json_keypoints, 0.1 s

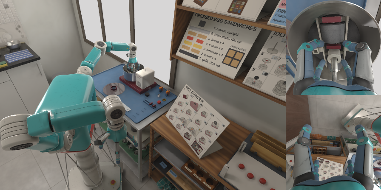R 315 -367 395, 0 0 -100, 0 100 0, 126, tips 0 -73 123, 72 0 123, 0 72 123, -72 0 123. L 394 687 139, 0 -1 -100, 19 98 -1, 68, tips 0 39 123, 39 0 123, 0 -42 123, -41 0 123. Base. Camera 384 -833 1035, 5 78 -63, 100 -7 0
{"right": {"points": [314.8, -366.7, 515.2, 314.8, -439.8, 395.2, 314.4, -293.7, 395.2], "thumb": [0.0, -72.6, 123.2], "index": [72.4, 0.0, 123.3], "middle": [0.0, 72.4, 123.3], "ring": [-72.4, 0.0, 123.3]}, "left": {"points": [393.6, 687.9, 258.7, 402.4, 729.9, 138.4, 385.8, 644.0, 139.0], "thumb": [0.0, 39.3, 122.9], "index": [38.8, 0.0, 123.0], "middle": [0.0, -41.6, 123.2], "ring": [-41.2, 0.0, 122.8]}, "base": [0.0, 0.0, 0.000]}

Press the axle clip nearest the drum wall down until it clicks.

{"right": {"points": [314.8, -366.7, 515.2, 314.7, -439.8, 395.2, 314.4, -293.7, 395.2], "index": [72.3, 0.0, 123.3], "ring": [-72.3, 0.0, 123.3]}, "left": {"points": [393.6, 687.8, 258.7, 402.5, 729.6, 138.4, 385.9, 644.1, 139.0], "thumb": [0.0, 39.8, 122.8], "index": [40.3, 0.0, 123.2], "middle": [0.0, -41.2, 123.2], "ring": [-39.9, 0.0, 122.8]}}
